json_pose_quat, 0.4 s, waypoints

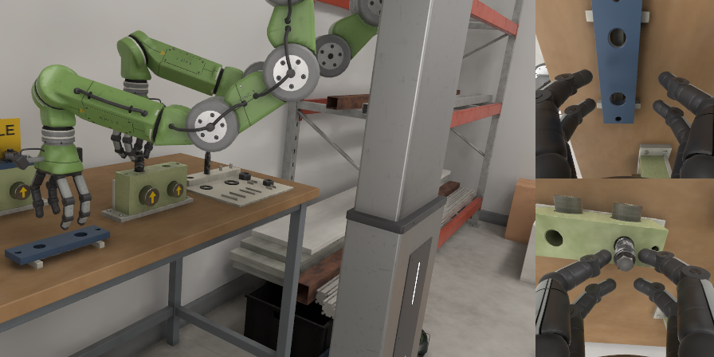R 527 151 147, 0 0 -100, -16 99 0, 27, tips 19 -21 147, 18 22 147, -18 18 146, -18 -18 146. L 436 414 68, 0 0 -100, 100 0 0, 70, tips 18 44 147, 18 -42 147, -18 -42 147, -18 43 147. Base. Camera -428 957 426, 54 -80 -25, -81 -58 9
{"right": {"position": [0.527, 0.151, 0.147], "rotation": [0.000, -0.078, 0.997, 0.002], "gripper": 0.027, "thumb": [0.019, -0.021, 0.147], "index": [0.018, 0.022, 0.147], "middle": [-0.018, 0.018, 0.146], "ring": [-0.018, -0.018, 0.146]}, "left": {"position": [0.436, 0.414, 0.068], "rotation": [0.001, 0.706, 0.708, -0.001], "gripper": 0.070, "thumb": [0.018, 0.044, 0.147], "index": [0.018, -0.042, 0.147], "middle": [-0.018, -0.042, 0.147], "ring": [-0.018, 0.043, 0.147]}, "base": [0.000, 0.000, 0.000]}

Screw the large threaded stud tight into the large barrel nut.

{"right": {"position": [0.518, 0.164, 0.147], "rotation": [0.001, -0.515, 0.857, 0.004], "gripper": 0.028, "thumb": [0.019, -0.022, 0.147], "index": [0.018, 0.022, 0.146], "middle": [-0.018, 0.020, 0.146], "ring": [-0.018, -0.021, 0.146]}, "left": {"thumb": [0.018, 0.043, 0.147], "index": [0.018, -0.043, 0.147], "middle": [-0.018, -0.043, 0.147]}}
